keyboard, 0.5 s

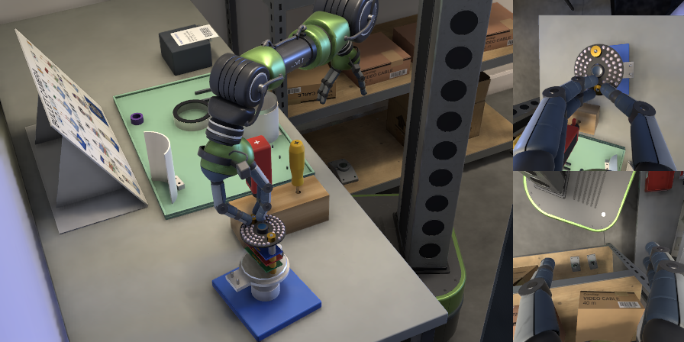R 210 1246 1882, -6 99 -15, -91 -12 -39, 126, tips 0 -75 146, 12 74 147, -12 74 147. L -45 850 926, 32 93 -20, -89 22 -41, 5, tips 0 12 146, 12 -9 146, -12 -11 147. Base. Camera 1902, -3 63 77, 100 4 0

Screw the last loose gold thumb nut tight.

L> e7 x4 thumb 0 -2 0 middle 0 2 0
